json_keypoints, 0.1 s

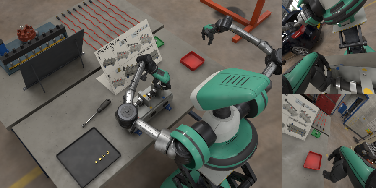R 472 -400 251, -1 0 -100, 97 -26 -1, 22, tips 15 21 124, 16 72 125, 6 44 74, -10 40 66, -21 39 60. L 434 -13 153, 0 1 -100, 80 60 1, 0, tips 18 -35 106, 19 -56 107, 7 -44 66, -10 -40 59, -21 -39 53. Base. Camera -257 697 1404, 47 -38 -80, -65 -76 -2
{"right": {"points": [472.7, -400.3, 371.2, 451.5, -394.9, 251.4, 492.4, -405.7, 251.1], "thumb": [15.2, 20.7, 124.3], "index": [15.6, 72.4, 125.1], "middle": [6.1, 43.7, 74.0], "ring": [-9.6, 39.8, 66.3], "little": [-20.8, 39.1, 60.0]}, "left": {"points": [433.8, -14.6, 272.6, 441.9, -7.4, 152.7, 425.8, -19.3, 152.5], "thumb": [17.8, -35.5, 105.7], "index": [18.6, -56.3, 107.2], "middle": [6.5, -43.8, 66.1], "ring": [-9.7, -39.8, 59.0], "little": [-21.2, -39.4, 53.4]}, "base": [0.0, 0.0, 0.000]}

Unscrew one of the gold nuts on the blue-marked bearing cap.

{"right": {"points": [472.5, -400.2, 371.4, 451.3, -394.9, 251.6, 492.2, -405.7, 251.3], "thumb": [15.2, 20.8, 124.3], "index": [15.6, 72.5, 125.1], "ring": [-9.7, 39.7, 66.2], "little": [-20.6, 39.1, 60.1]}, "left": {"points": [435.1, -12.7, 273.3, 439.4, -3.0, 153.4, 430.7, -21.4, 153.3], "thumb": [18.8, -42.4, 102.5], "index": [19.8, -50.1, 104.2], "middle": [6.5, -43.8, 64.1], "ring": [-9.8, -40.4, 57.9], "little": [-21.2, -40.3, 51.7]}, "base": [0.1, -0.1, 0.000]}
